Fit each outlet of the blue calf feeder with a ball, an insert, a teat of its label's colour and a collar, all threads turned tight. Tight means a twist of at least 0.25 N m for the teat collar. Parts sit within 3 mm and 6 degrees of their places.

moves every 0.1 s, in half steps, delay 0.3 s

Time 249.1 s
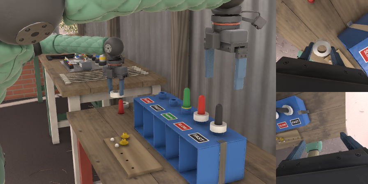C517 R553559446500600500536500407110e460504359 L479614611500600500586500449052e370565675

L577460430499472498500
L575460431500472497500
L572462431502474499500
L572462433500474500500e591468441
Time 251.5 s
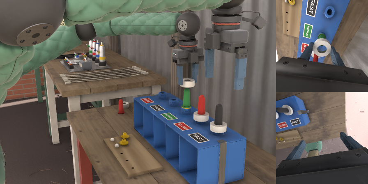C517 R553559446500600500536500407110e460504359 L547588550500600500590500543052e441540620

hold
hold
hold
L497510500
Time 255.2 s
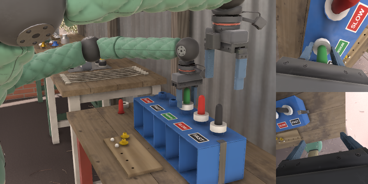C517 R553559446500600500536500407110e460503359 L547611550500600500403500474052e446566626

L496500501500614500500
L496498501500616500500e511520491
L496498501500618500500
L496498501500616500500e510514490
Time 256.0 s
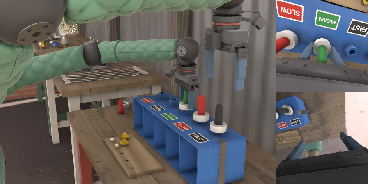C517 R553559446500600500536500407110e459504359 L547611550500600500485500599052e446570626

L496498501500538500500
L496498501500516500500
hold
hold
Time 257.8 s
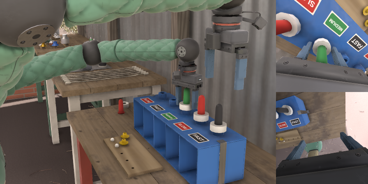C517 R553559446500600500536500407110e459504359 L547611550500600500417500555063e446568626

L498498501500384500500
L497496503502384499500
L497498503500386500500e505492491
L497496503500386500500
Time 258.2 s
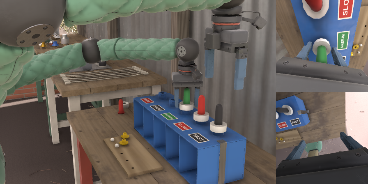C517 R553559446500600500536500407110e459504359 L547611550500600500403500475063e445565626

L497496500500386500500
L497498500500388500500e507496489
L498496501499384498500
L498494501499386498500e507490489
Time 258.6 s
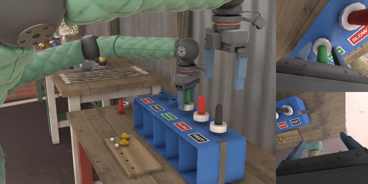C517 R553559446500600500536500407110e459504359 L547611550500600500453500412063e445562626

L496498501500388500500
L496498501500386500500e507488487
L497498500500386500500
L498494501500386500500e507490487
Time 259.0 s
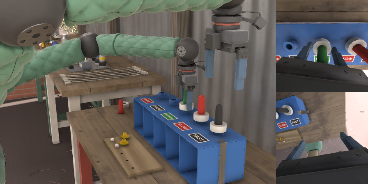C517 R553559446500600500536500407110e460504359 L547611550500600500534500406063e444559626

L498496501500390500500
L497496503500404500500e506490488
L496498501500426500460
L496496501500454500460
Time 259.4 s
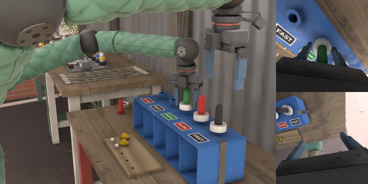C517 R553559446500600500536500407110e460504359 L547611550500600500593500462063e444555625

L498498501500480500460
L496498501500494500490
L496498501499500498490
L496498501500502500490
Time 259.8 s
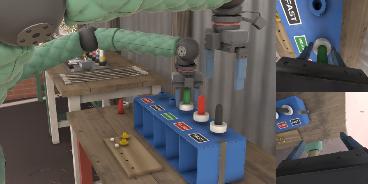C517 R553559446500600500536500407110e460504359 L547611550500600500600500506053e443553624

hold
hold
L496498501500500500500
hold
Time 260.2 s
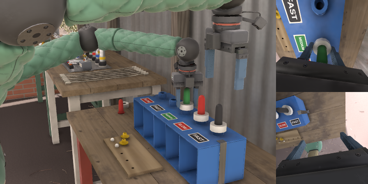C517 R553559446500600500536500407110e460504359 L547611550500600500600500509053e443553624

hold
L497498503500548500500e511514491
L496498501500594500500
L497498503500614500500
L496498501500614500500e513530494
L496498501500614500500
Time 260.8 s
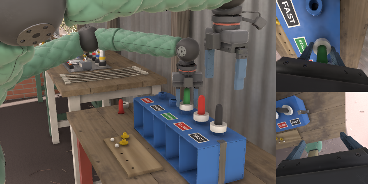C517 R553559446500600500536500407110e459504359 L547611550500600500597500476053e444554625

L496498501500614500500e512524493
L497498500500616500500
L497498500500614500500e512526493
L497498500500614500500
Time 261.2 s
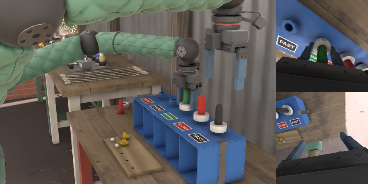C517 R553559446500600500536500407110e459504359 L547611550500600500557500418053e444558625

L497498500500612500500e512526493
L497498500500616500500
L497498500500616500500e511520491
L497498500500614500500
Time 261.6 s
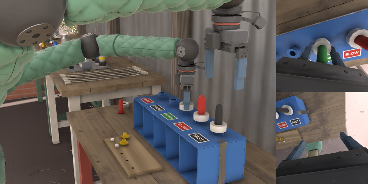C517 R553559446500600500536500407110e459504359 L547611550500600500468500405053e445562626

L497498500500614500500
L497498500500614500500e512520490
L497498500500612500500
L497498500500616500500e512520490
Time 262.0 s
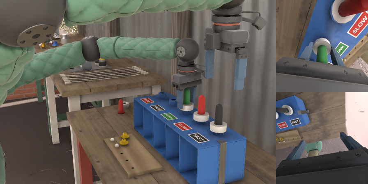C517 R553559446500600500536500407110e459504359 L547611550500600500412500452053e445564626

L496498501500616500500
L496498501500616500500e511518491
L496498501500612500500
L496498501500616500500e511514488
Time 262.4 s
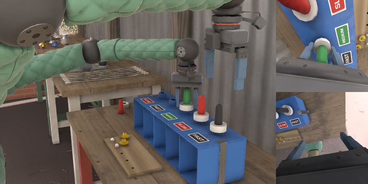C517 R553559446500600500536500407110e460504359 L547611550500600500409500543053e446568627

L496498501501616502500
L496498501500614500500
L496498501500614500500e512518490
L496498501501598502500
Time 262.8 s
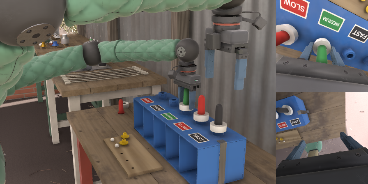C517 R553559446500600500536500407110e459504359 L547611550500600500469500595053e446570627

L496498501500580500510
L496498501500550500500
hold
hold
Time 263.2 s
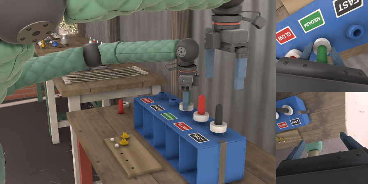C517 R553559446500600500536500407110e460503358 L547611550500600500540500592058e447573627

hold
L498498501500500500500
hold
hold
hold
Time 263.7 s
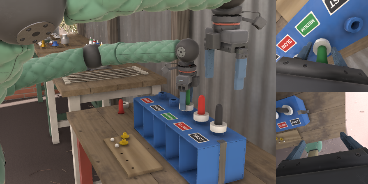C517 R553559446500600500536500407110e460503359 L547612550500600500548500588063e447573627

L496496501500454500500e507496489
L496496501500408500500
L497494500500386500500e507494489
L497496500500386500500
L498496501500386500500e507494489
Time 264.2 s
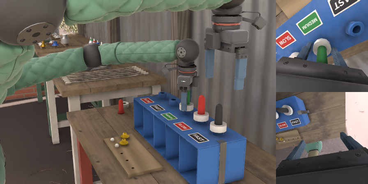C517 R553559446500600500536500407110e460504359 L546612550500600500517500598063e446572627

L497500503500386500500
L498496501500386500500
L497496500500388500500e507494489
L497496500500384500500
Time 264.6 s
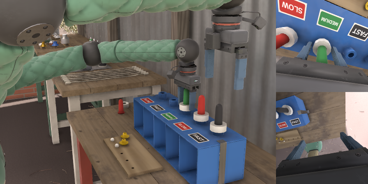C517 R553559446500600500536500407110e460504359 L547612550500600500438500578063e446569627

L496494501500386500500
L497498503500386500500e508500491
L498498501500384500500
L497496500500386500500e508492488
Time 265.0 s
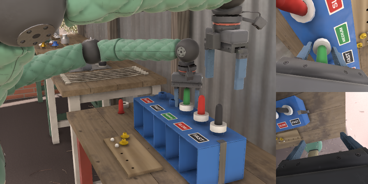C517 R553559446500600500536500407110e459504359 L546612550500600500400500508063e446568627

L497498500500386500500
L498496501500388500500e506488488
L497498503500384500500
L496494501500386500500
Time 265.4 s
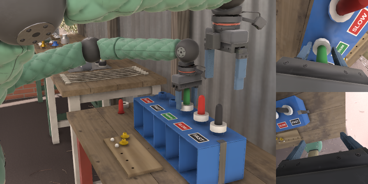C517 R553559446500600500536500407110e460504359 L547612550500600500427500431063e445565626

L496496501500386500500e507494489
L498496501500386500500
L498496501500386500500e507490487
L497498500500386500500
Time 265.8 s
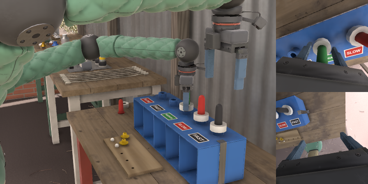C517 R553559446500600500536500407110e460504359 L546612550500600500503500400063e445561626

L497496500499388498500e506486488
L497496503499386498500
L497496503500386500500
L497498503500390500500e509492485
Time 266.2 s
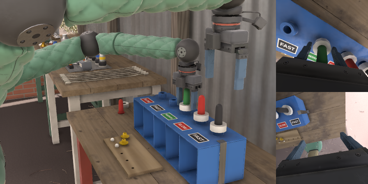C517 R553559446500600500536500407110e459504359 L547612550500600500576500435063e444557625

L498498501500406500460
L497496500500438500460
L496498501500474500460
L497496503500492500460
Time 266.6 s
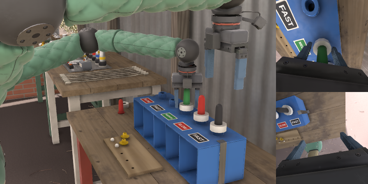C517 R553559446500600500536500407110e460504359 L547612550500600500600500507063e443553624

L497496503500498500490
L497496503500500500490
L497496503500500500490
hold
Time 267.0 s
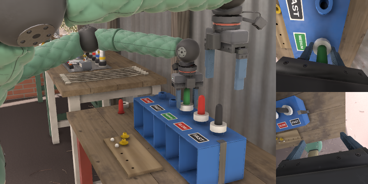C517 R553559446500600500536500407110e459504359 L547612550500600500598500519052e443553624

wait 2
L497496503500548500500e509512492
L497498503500594500500
L497498503500614500500
L497498503499614498500e512528496
L497498503499614498500
L497498503500616500500
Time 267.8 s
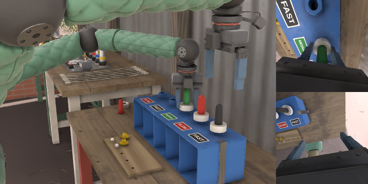C517 R553559446500600500536500407110e459504359 L547612550500600500599500486052e444554625

L497498503500614500500e513530494
L498498501499616498500
L498498501500614500500e511520491
L498498501500616500500
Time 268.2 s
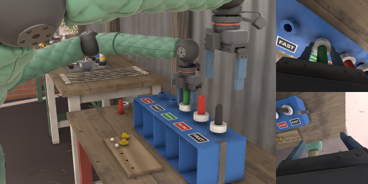C517 R553559446500600500536500407110e459504359 L547612550500600500548500412052e444560626

L497498500500614500500e512526493
L497498500500614500500e512524493
L497498500500614500500
L497498500500616500500e511524491
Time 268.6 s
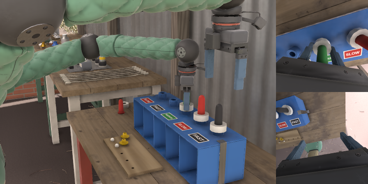C517 R553559446500600500536500407110e460504359 L547612550500600500466500406052e445564626

L497498500498614501500
L497498500500614500500e510516490
L497498500500616500500
L497498500500614500500e512520490
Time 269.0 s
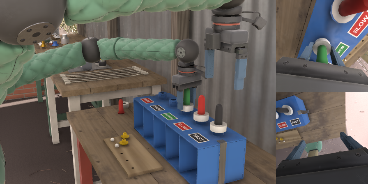C517 R553559446500600500536500407110e460504359 L547612550500600500408500461052e445567627

L497498500500614500500
L496498501501614502500e511514488
L496498501501612502500
L494498499501612502500e511516488
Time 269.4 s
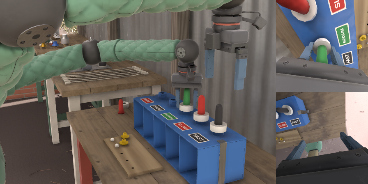C517 R553558446500600500536500407110e460504359 L547612550500600500410500543052e446569627

L494498499501616502500
L496498501501612502500e510516490
L496498501501610502500
L496498501500600500511e508512491
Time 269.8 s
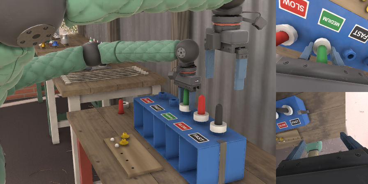C517 R553559446500600500536500407110e459504359 L547612550500600500471500596052e446571627

L496498501500562500500
L496496501501524502500
hold
hold
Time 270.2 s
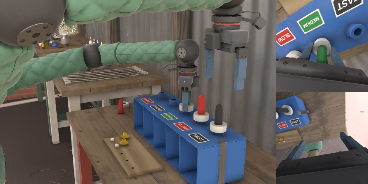C517 R553559446500600500536500407110e459504359 L547612550500600500543500590052e446572627

hold
hold
hold
hold
hold
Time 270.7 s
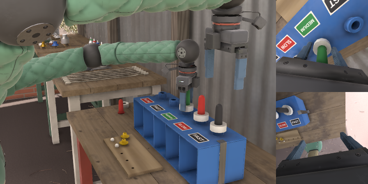C517 R553559446500600500536500407110e460504359 L547612550499600500547500588063e447572626

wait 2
L496496501499454498500
L496496501500408497500e506500492
L497496503500388500500
L497496500500388500500e508496488
L497498500500384500500
L498496501500386500500e507494489
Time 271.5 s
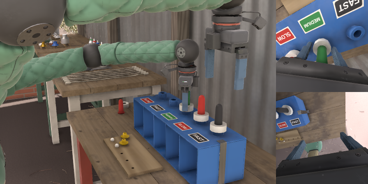C517 R553559446500600500536500407110e460504359 L546612550500600500517500599063e446572627

L498498501500386500500
L497496503500388500500
L497496500500384500500e507496489
L497496500500384500500
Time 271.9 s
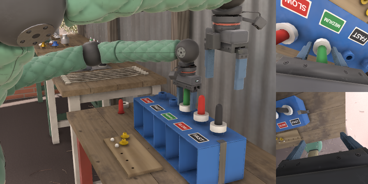C517 R553559446500600500536500407110e459504359 L547612550500600500431500572063e446569626

L497496500500386500500e507492489
L497498503500386500500
L497496503500388500500
L497498503500386500500e507494489
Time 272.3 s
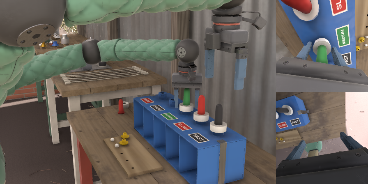C517 R553559446500600500536500407110e459504359 L547612550500600500400500497063e446567626

L498498501500386500500
L497496500500386500500e507494489
L497498500500388500500
L497496503500384500500e507492489
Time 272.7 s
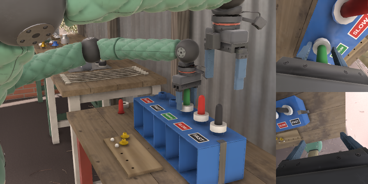C517 R553559446500600500536500407110e460504359 L547612550500600500435500424063e445564626

L496498501500386500500
L497496500500386500500e506488488
L497496500500386500500
L498494501502384499500e506490488
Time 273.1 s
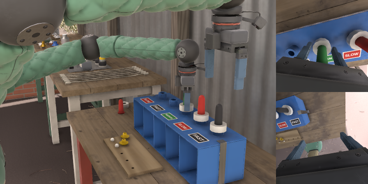C517 R553559446500600500536500407110e460504359 L547612550500600500512500401063e445561626

L497498503502386499500e506490488
L497498503499390498500
L497496500499406498500e506490488
L497496503500426500460
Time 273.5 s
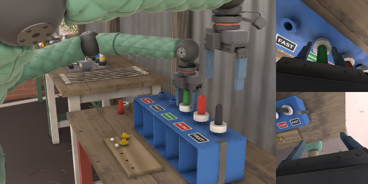C517 R553559446500600500536500407110e460504359 L547612550500600501582501443063e444557625

L497496500500456500460
L498496501500480500460
L498498501500494500460
L496496501500500500490
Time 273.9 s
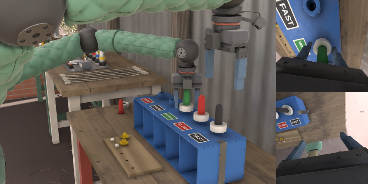C517 R553559446500600500536500407110e460504359 L547612550500600500600500502063e444554625

L496496501500502500490
L496496501500500500490
hold
hold
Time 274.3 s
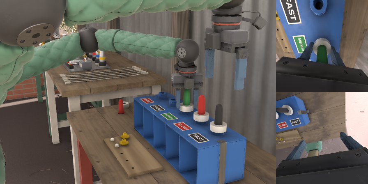C517 R553559446500600500536500407110e460504359 L547612550500600501600500507052e444554625

hold
L496498501500542500500
L496498501500582500500e512526496
L496498501500600500500
L496500501500600500500e513528494
